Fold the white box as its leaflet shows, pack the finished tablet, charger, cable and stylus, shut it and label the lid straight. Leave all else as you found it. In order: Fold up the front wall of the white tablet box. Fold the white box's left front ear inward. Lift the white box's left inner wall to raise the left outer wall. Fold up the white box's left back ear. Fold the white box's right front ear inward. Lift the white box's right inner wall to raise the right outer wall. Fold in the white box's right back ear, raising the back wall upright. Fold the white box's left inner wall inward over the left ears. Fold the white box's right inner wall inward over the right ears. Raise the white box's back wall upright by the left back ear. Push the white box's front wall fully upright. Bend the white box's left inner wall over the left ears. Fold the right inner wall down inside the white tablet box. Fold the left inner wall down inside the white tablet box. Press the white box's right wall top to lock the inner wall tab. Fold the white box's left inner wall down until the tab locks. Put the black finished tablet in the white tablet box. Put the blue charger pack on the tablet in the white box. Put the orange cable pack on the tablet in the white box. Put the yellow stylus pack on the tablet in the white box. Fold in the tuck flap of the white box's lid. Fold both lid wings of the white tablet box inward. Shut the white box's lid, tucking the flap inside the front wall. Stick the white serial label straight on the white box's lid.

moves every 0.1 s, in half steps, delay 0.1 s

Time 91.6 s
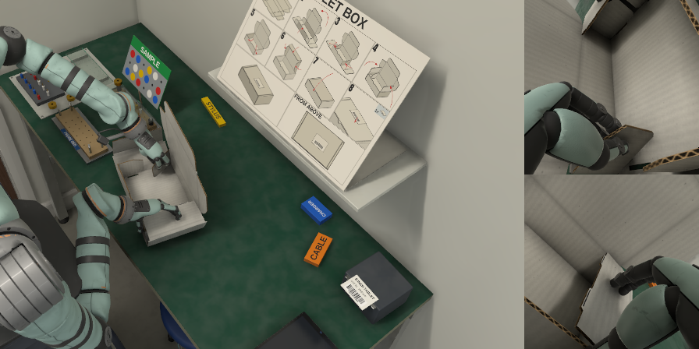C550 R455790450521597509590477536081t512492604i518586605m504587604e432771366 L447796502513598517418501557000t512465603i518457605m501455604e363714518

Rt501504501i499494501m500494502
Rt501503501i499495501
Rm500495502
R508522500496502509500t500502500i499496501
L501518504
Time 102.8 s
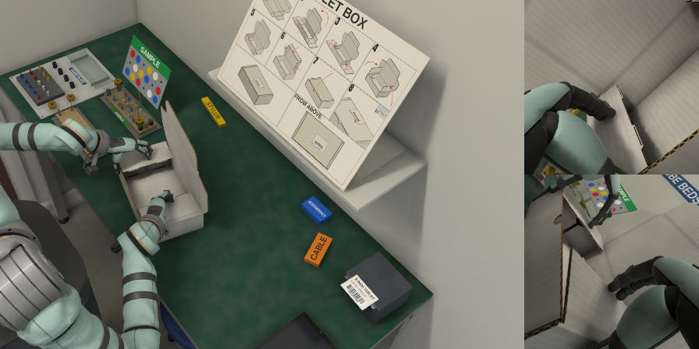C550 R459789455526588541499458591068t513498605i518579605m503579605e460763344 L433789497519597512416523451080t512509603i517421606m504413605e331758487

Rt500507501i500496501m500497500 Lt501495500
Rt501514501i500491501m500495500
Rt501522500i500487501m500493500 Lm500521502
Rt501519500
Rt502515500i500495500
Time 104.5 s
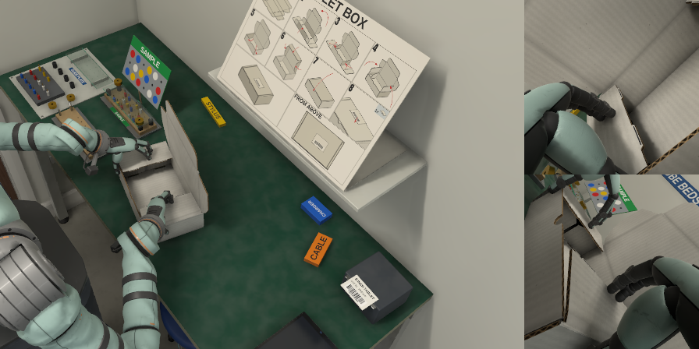C550 R459789455526588541499458591065t511499604i517577606m503577605e460763344 L433789497519597512416523451079t513509603i517421606m503413605e331758487

Lm500520502
hold
Rt501501501
Lt501496500
Li500504500
hold
Rt501503500i500499500m500499500 Li500504501
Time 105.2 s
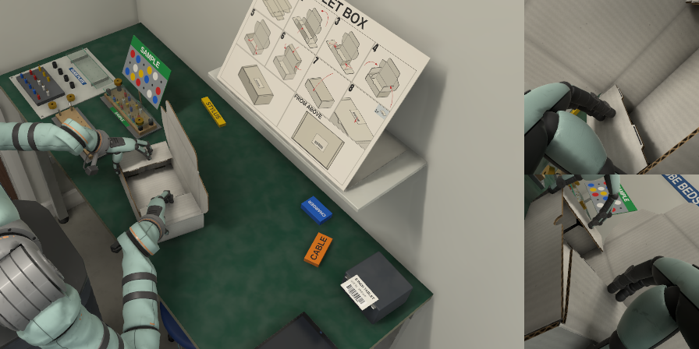C550 R459789455526588541499458591066t511499605i517577606m503577605e459763344 L433789497519597512416523451079t513509603i517421606m503413605e331758487

Rt501507500i500497500 Li500505501
Rm500498500
R501500504498498498500t502509501i500495500m500498500 Li500504501
R501504504494488491500t502518500i500490500m500495499
R501508504489480483500t503528498i500484499m500492499
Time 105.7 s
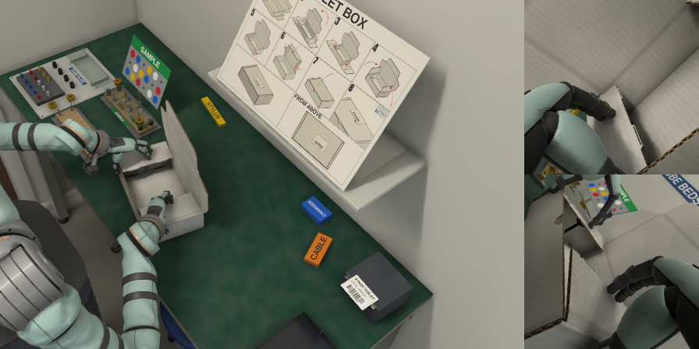C550 R459789455526588541499458591063t511501604i517576605m503576605e460763344 L433789497519597512416523451079t513509603i517421607m503413605e331758487

R501508504488478481500t503536495i500481498m500490499
R501508506488476481500t502534494i500484498e550468516 Li500503500
R502510509488476481500t503534491i500484496m500489498e549466520 Li501503500m501520502
R504510511486478479500t502524494i500493498m500494499 Li501502500
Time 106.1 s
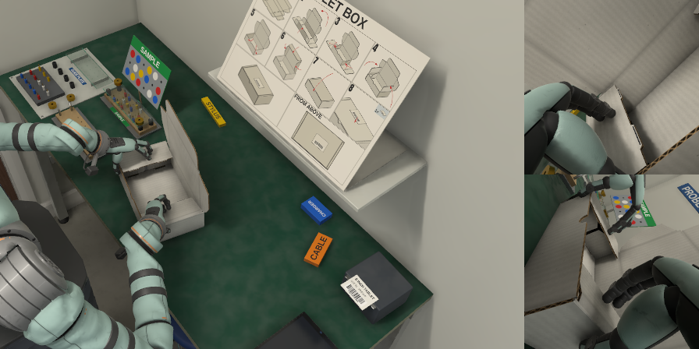C550 R459790453532587538479468592039t512511605i517560605m503565604e469757346 L433789497519597513416523451079t513508603i517421607m502412605e331758487

R503512513483484474500t501515497i501500500m500499501 Lm502520502
R505514515481490472500t500507499i500502501m500502501
R507516516479492471500t499502500i500501500m500501500
R510518512481494472500t499501500i500498499m500499499 Lm502520502
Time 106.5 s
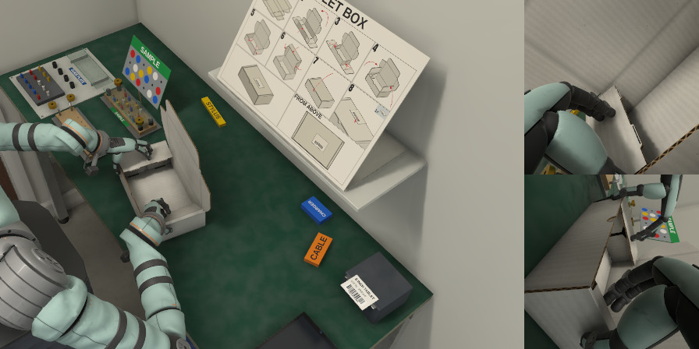C550 R460792453544584532463484592033t514514604i517558604m503561604e475753351 L433789497519597513416522450079t513508603i518420606m503412605e331758487

R513518507487496475500i500497499
R514516503490498478500t499502500i501503502m500499502 Lt500496501i500503501
R514514501495498483500t500510499i500499501m500500501
R515512499499498487500t500508499i500499500m500501501 Lt499496500
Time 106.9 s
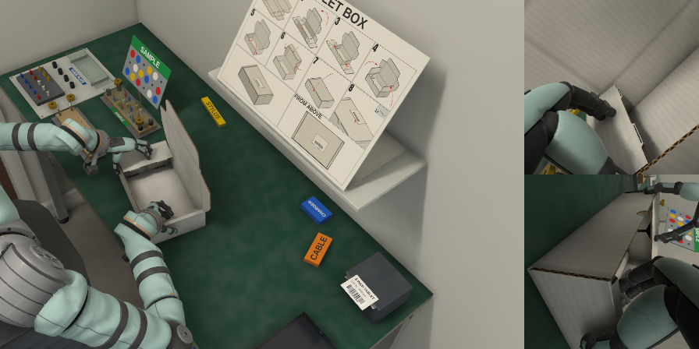C550 R462795454558577525459501591034t514513604i517559604m503560604e474753356 L432789497519597512416523450079t514508603i518420606m504412605e331758486

R513512495502496492500t500508499i500495499m500499500
R513512495505496497500t500506499i500494499m500498500 Li499502500m501520501
R513510497506498499500t500506499 Lt498496501
R511508496504500499500t500506499i500494499m500497500 Li499501500
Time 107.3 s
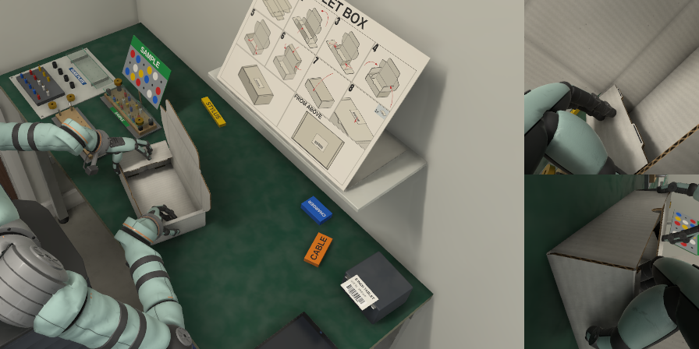C550 R464797453562573528457502590025t513521604i517558605m503560605e474753354 L433789497519597512416523450079t514508603i518420607m503412605e331758486

R509506498502502498500t500507499i500493499m500497500 Lt498496501
R509504498500504500500t500506499i500493499m500497499
R507504497t500507498i500492498m500496499
R507504497500504500500t501507498i500491498m500496499
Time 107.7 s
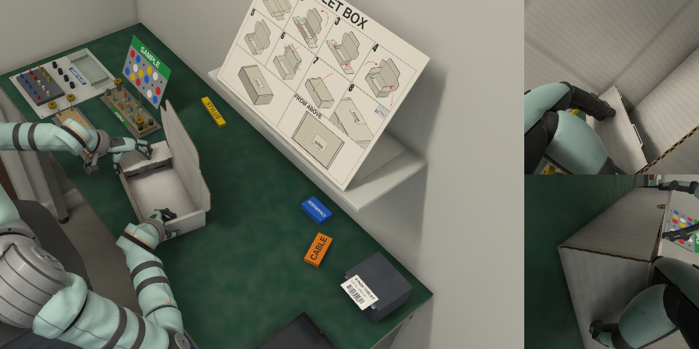C550 R465798452563572530457500590016t513527603i518555604m503557605e474754352 L433789497519597512416522450079t513508603i518420607m503413605e331758486

R508506502t501507499i500490498 Lt498496500i499501500m502520502
R507506506t501507498i499489497m500496499
Rt501509497i499488496m500496499 Li499500500
Rt502512496m500496499
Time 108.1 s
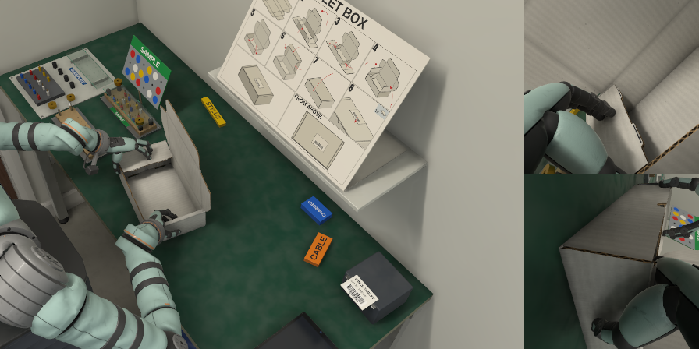C550 R465799452564572529459499591011t513529603i518553605m503553604e473755351 L433789497519597512416522450079t513508603i517420606m503412605e331758487

Rt502513496i500488497
Rt502514495i500487496 Lm501521502
Rt503515494m501496499
hold
Rt503516494i499485495m500495499 Li500501500m502522502
Rt503517493i499485494
Rt503518492i499484494m500495498
Rt503519492m500495498
Rt503520491i499483494m500494498
Rt503521491i499483493 Lt497496500i499502500
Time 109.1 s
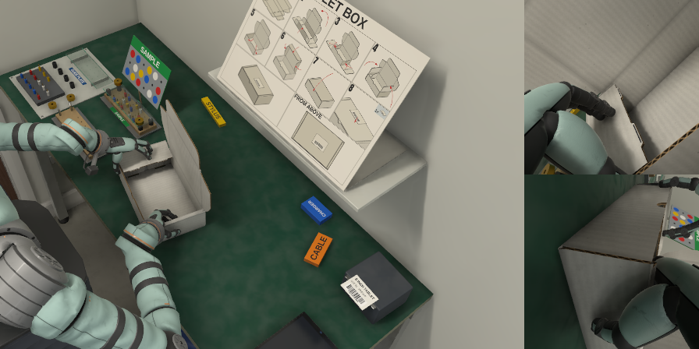C550 R465798452564572529459499591009t513530603i518552605m503552604e473755352 L432789497519597512416522450079t513507603i518419606m504412605e331758486

Rt504522490i499482493
Rt504523489i498481492m501494497 Lm501523502
Li499503501
Rt504525488i498481491m501493497
Rt505526486i502480491m500492497
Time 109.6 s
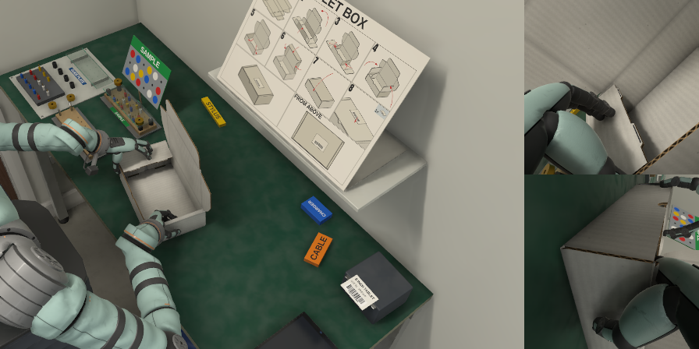C550 R465799452564572529459500591004t512532602i514548604m504550603e473755351 L433789497519597512416522450079t513507603i517420606m503412605e331758486

hold
Rt506527486m500492497 Li500503500
hold
Li500502500
Lm502523501
Li500503500
Lt498497500i500503501
Li500504501m502524501
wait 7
Ri501480491
Lt499496500i499503500
R505506505t504522490i501484493m500494498
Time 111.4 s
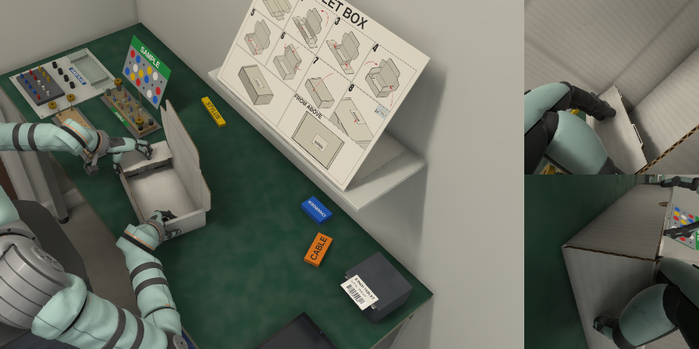C550 R465799452564572529459500591004t513532602i516548604m503549603e473755351 L433789497519597512416523450079t513508602i518421606m503412605e331758486

R505514505t503518492i500487494m500496499 Lm502524502
R505520503t503516493i498489495m500497499 Li499504501
R505524503t504515494i496491496m500498499
R507526504t503514495
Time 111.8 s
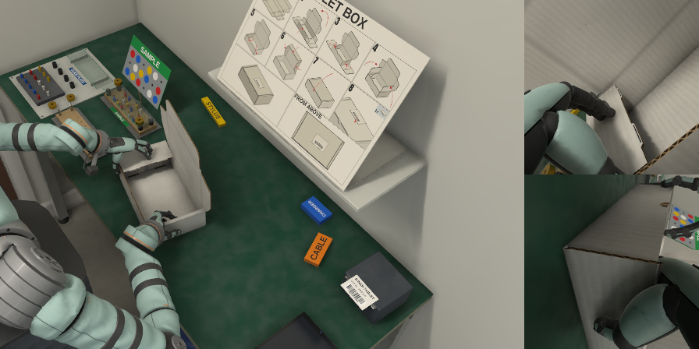C550 R465799452564571529459499591004t511531602i518547604m503549604e472755351 L432789497519597512416523450079t513507602i517420606m503412605e331758486

R507528504t504513496i499492497
R507528504t504512496i500492497 Lm502524501
L502526502492500511500
Ri500493498m501499500 Li500503501
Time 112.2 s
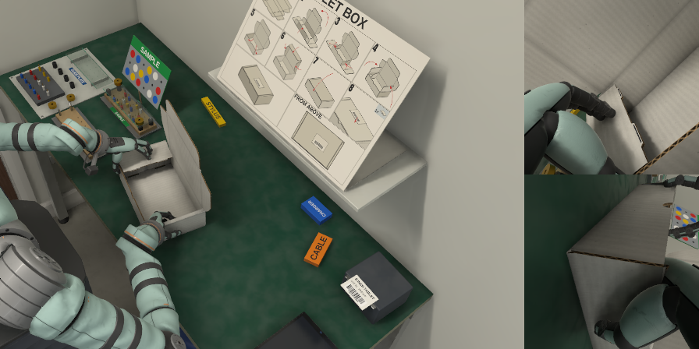C550 R465801452562573528460499591005t509530603i517546604m503548603e472755352 L432789497519597512416523450079t513507602i517420607m504412605e332758486

Rt505512496i500494498
Li500503500
Li500502500m502525501
Li500501500
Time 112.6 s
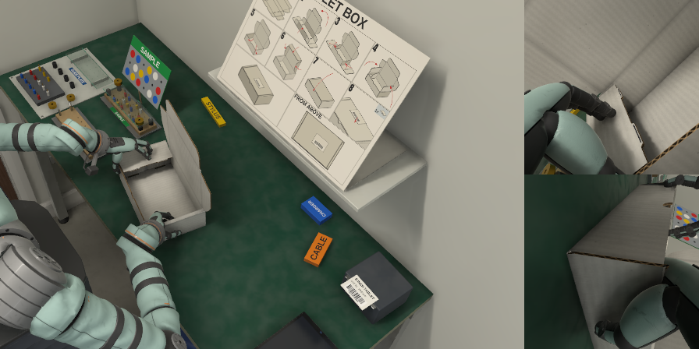C550 R465801452562574528460500591005t509530603i517546604m504548603e472755352 L432789497519597512416523450079t513507602i518420607m504412605e332758486

hold
Lm502525500
Li499501500
hold
R510526502 Li499500500m501525500
R510530502
hold
Lt499497501m501526500
L501524504
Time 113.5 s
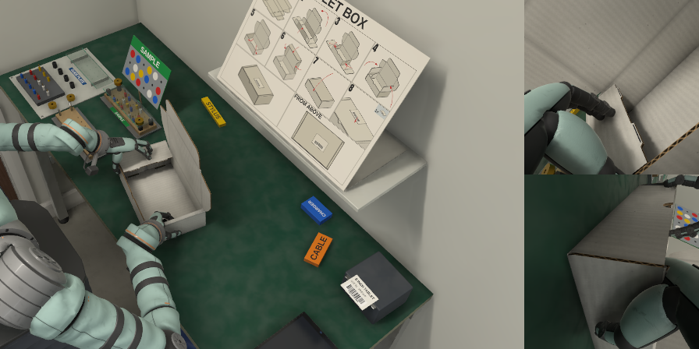C550 R464801452561574527460500592005t508529603i517546604m504548603e472755352 L432789497519597512416522450079t513507602i517419606m504412605e332758486

hold
Lt500496500
Li500499499
hold
Lm501526500
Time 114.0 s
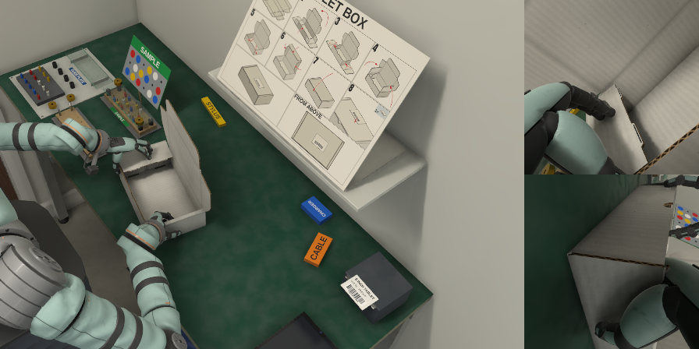C550 R464801452561574527460500592005t508529603i517546604m504548603e473755353 L432789497518598512416522450079t513507602i517419606m504412605e332758487

Li499500500
Li500502501
Li500503501m501527500
Li500502501
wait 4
Li500501500
hold
hold
Li499500500
hold
Lm501528501
hold
hold
hold
Li500500499
Lm500528500
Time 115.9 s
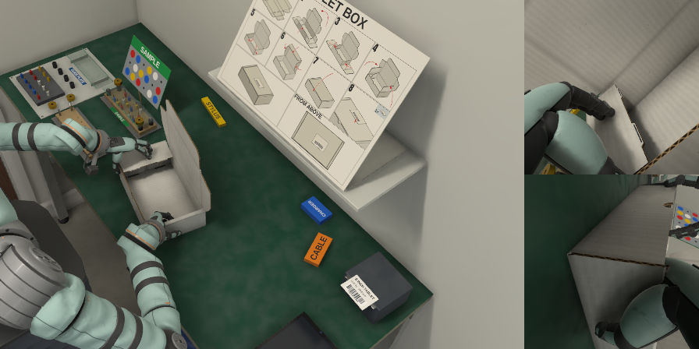C550 R464801452561574527460500592005t508529603i517546604m504548603e473755353 L432789497519597512416522450079t514507602i517419606m504412605e332758487

hold
Li500502501
Li500503502
Li500504502
